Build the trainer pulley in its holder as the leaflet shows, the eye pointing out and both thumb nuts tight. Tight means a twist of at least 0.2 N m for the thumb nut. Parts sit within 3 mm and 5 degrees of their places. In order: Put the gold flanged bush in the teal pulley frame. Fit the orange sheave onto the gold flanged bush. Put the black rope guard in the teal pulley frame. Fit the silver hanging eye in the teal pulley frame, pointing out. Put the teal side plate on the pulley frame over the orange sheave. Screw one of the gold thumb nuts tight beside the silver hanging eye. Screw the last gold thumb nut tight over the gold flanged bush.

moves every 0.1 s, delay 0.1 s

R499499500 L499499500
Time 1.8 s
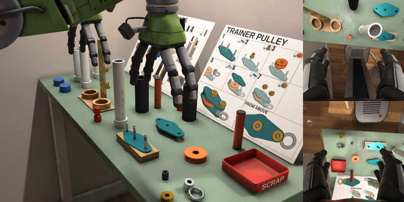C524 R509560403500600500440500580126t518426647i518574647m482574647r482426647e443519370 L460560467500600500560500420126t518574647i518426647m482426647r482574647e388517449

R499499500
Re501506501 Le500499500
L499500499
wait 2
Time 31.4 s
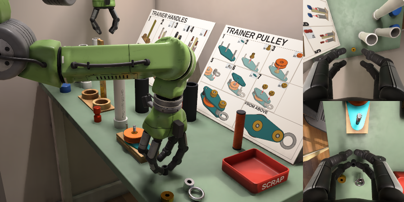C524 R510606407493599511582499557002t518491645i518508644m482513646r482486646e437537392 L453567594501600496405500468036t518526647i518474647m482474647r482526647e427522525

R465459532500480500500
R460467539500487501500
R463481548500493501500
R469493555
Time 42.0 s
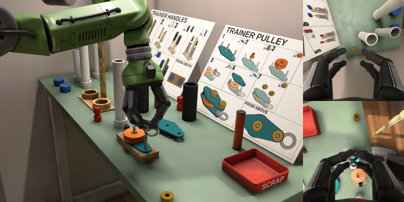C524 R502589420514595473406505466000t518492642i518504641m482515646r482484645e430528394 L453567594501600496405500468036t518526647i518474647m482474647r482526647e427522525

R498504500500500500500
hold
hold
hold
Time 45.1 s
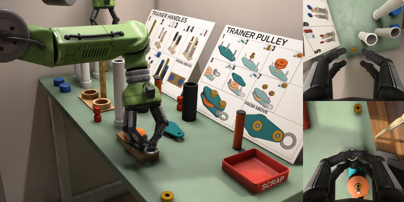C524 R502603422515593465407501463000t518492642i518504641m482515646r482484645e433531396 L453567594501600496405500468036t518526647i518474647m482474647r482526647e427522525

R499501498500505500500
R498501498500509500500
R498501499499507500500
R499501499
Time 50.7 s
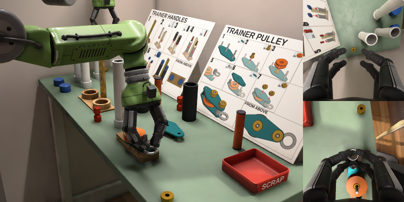C524 R502603422517593467410501457007t518489647i518512647m482517647r482482647e432531396 L453567594501600496405500468036t518526647i518474647m482474647r482526647e427522525

Rt500513493i500482490m500477490r500523490
Rt500511494i500484492m500476489r500524489
hold
R500499499500497499500
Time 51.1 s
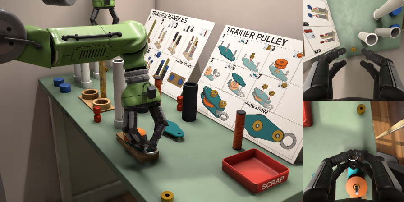C524 R502603422517593467410501457000t518494644i518505643m482515646r482484646e432531396 L453567594501600496405500468036t518526647i518474647m482474647r482526647e427522525

R500499500500494499500
R500500500500494500500
R499500499
hold
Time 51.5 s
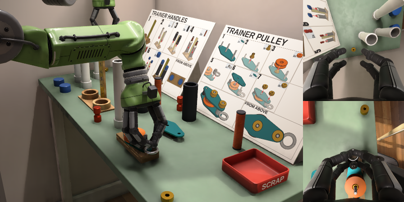C524 R502603422520593468412502452000t518494644i518505643m482515646r482484646e431531395 L453567594501600496405500468036t518526647i518474647m482474647r482526647e427522525

hold
hold
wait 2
R500500498
hold
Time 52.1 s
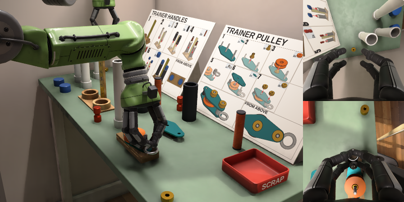C524 R502603422520593468413502451000t518494644i518505643m482515646r482484646e431531395 L453567594501600496405500468036t518526647i518474647m482474647r482526647e427522525

hold
hold
R499499499t500507497i500489495m500479491r500521491
Rt500497500i500501500m500491496r500510496
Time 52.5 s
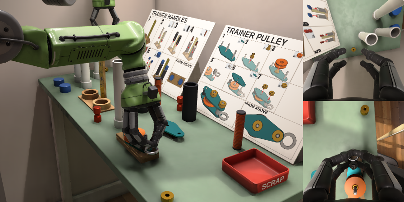C524 R502603422520593468413501451000t518494644i518505643m482515646r482484646e431531395 L453567594501600496405500468036t518526647i518474647m482474647r482526647e427522525

R499498499t500484502i500516503m500505499r500495499
Rt500480502i500522503m500511500r500489500
R500498499i500519503m500512500r500489500
R499498499m500509501
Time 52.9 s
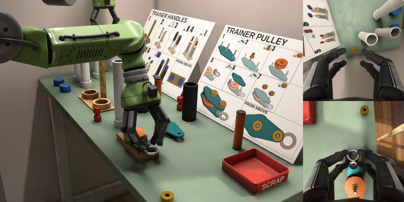C524 R502603422520593468413501451027t518477646i518520646m482522646r482477646e430531395 L453567594501600496405500468036t518526647i518474647m482474647r482526647e427522525

R499498499m500503500r500497500
hold
R500499500
hold
hold
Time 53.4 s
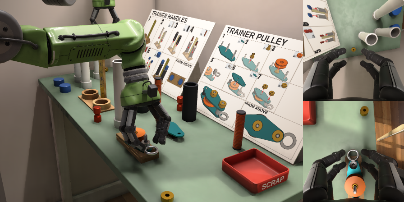C524 R502602422520593468413501451037t518473646i518527647m482527646r482472646e430531395 L453567594501600496405500468036t518526647i518474647m482474647r482526647e427522525

hold
R499488499t500494500i500507500m500506500r500494500
R499477500t500488500i500512500m500512500r500489500
R501471509502499501500i500511500
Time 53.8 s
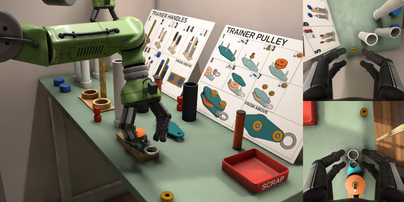C524 R502601422520593468413501451040t518472646i518528647m482528646r482471646e430531394 L453567594501600496405500468036t518526647i518474647m482474647r482526647e427522525

R504474519504499503500r500493500
R510481536508498505500
R516490549513498508500
R521501555516498510500
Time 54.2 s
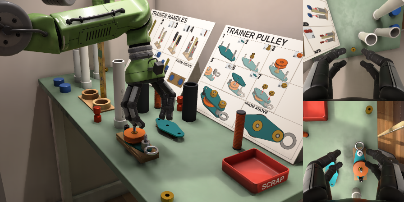C524 R505590433516596476414501449061t518461646i518538647m482539646r482461646e434529398 L453567593501600496405500468036t518526647i518474647m482474647r482526647e427522525

R524510552516498511500
R521515546514499509500
R515515539511499506500
R509513527507499503500
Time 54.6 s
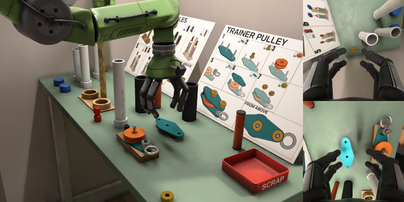C524 R514595454502600495415499448061t518461646i518539647m482539646r482461646e450526409 L453567594501600496405500468036t518526647i518474647m482474647r482526647e427522525

R504509516504499501500
R501505506503500500500
hold
hold
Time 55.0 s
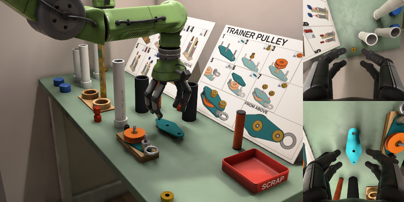C524 R515598461500600500415500447061t518461646i518539647m482539646r482461646e455525414 L453567594501600496405500468036t518526647i518474647m482474647r482526647e427522525

hold
hold
R500508499
R499517498
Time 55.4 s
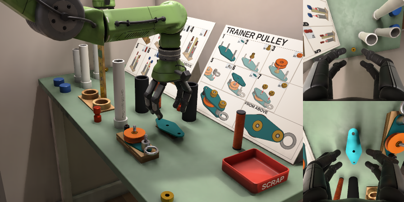C524 R515598461500600500415500447061t518461646i518539647m482539646r482461646e455525414 L453567594501600496405500468036t518526647i518474647m482474647r482526647e427522525

R499523498
R499524498
R499519498500500499500
R499511498
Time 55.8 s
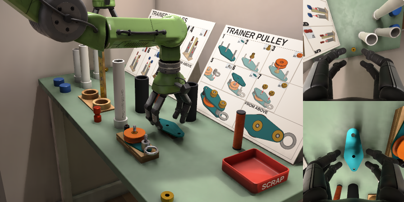C524 R515608460500600500415500447061t518461646i518539647m482539646r482461646e456526414 L453567594501600496405500468036t518526647i518474647m482474647r482526647e427522525

R499505499
hold
hold
hold
Rt500505500i500494500m500495500r500506500
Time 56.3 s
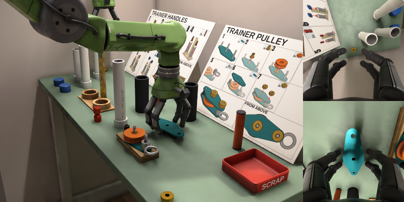C524 R515610460500600500415500447061t518461646i518539647m482539646r482461646e456526415 L453567594501600496405500468036t518526647i518474647m482474647r482526647e427522525

R500500499t500511500i500489500m500489500r500511500
Rt500512500i500488500m500488500r500512500
Rt500511500i500489500m500488500r500511500
Rt500505498i500490497m500492498r500508498
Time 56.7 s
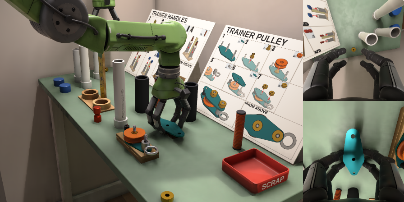C524 R516610460501600500415500447045t518470647i518531647m482531647r482470647e457526415 L453567594501600496405500468036t518526647i518474647m482474647r482526647e427522525

Rt500515495i500475491m500477492r500523492
Rt500525490i500462483m500464484r500536484
R499498499t500527490m500464485r500537484
R498489498m500466486r500536485
R496478496i500463484
